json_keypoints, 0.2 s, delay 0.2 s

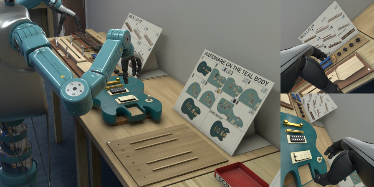R 416 -324 1057, 6 3 -100, 87 49 6, 60, tips 15 9 124, 24 85 125, 6 84 125. L 420 318 1098, 0 0 -100, -100 0 0, 96, tips 15 12 123, 21 -106 124, 4 -106 125. Base. Camera -294 -1509 1612, 49 77 -41, 85 -53 1
{"right": {"points": [409.2, -328.0, 1177.1, 381.2, -344.0, 1054.8, 450.7, -304.6, 1059.9], "thumb": [15.1, 9.4, 124.5], "index": [24.0, 84.5, 125.1], "middle": [6.0, 84.4, 125.3]}, "left": {"points": [420.0, 318.3, 1217.6, 362.4, 318.3, 1097.4, 478.4, 318.1, 1097.8], "thumb": [15.2, 12.0, 123.1], "index": [21.2, -105.7, 124.2], "middle": [4.1, -106.2, 125.3]}, "base": [0.0, 0.0, 0.000]}

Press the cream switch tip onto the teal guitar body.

{"done": true}
